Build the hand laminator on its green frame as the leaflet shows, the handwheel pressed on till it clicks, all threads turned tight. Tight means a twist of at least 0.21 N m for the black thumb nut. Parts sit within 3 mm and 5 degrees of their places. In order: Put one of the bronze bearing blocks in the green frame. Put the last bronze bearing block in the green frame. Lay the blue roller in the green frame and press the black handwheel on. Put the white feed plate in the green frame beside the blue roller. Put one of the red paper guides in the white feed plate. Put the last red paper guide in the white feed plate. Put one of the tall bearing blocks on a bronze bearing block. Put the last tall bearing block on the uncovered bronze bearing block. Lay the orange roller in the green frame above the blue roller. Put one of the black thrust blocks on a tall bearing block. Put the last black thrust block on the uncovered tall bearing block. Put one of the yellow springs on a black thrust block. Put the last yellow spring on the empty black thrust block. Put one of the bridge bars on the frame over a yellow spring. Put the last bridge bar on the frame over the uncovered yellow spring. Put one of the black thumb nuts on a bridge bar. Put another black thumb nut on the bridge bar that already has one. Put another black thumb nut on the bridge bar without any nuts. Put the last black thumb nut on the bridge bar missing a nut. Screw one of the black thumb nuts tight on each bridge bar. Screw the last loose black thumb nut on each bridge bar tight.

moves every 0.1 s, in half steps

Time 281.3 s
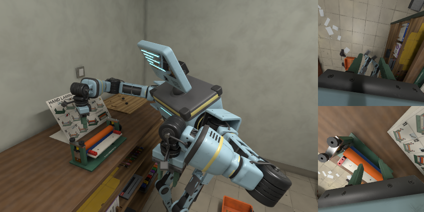C524 R401634477499600501442499582045e425596545 L514625371500600500413500549048e583597347

R518516607501482498500
R516514606501484498500
R516518606501484498500
R516516606500484500500
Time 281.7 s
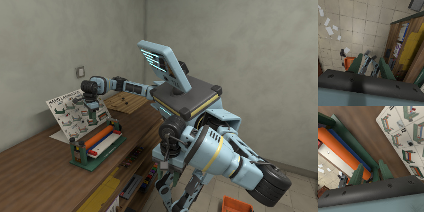C524 R405638500499600500433499574045e430599567 L514625371500600500413500549048e583597347

R516518606500484500500
R517520604501484498500
R516520603501484498500
R516522603500484500500
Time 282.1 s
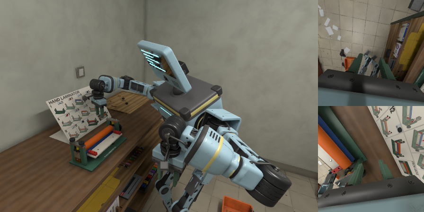C524 R408642520500600500425500566045e441603587 L514625371500600500413500549048e583597347

R517522604500484500500
R517522604500484500500
R516522603500484500500
R517524604503484499500
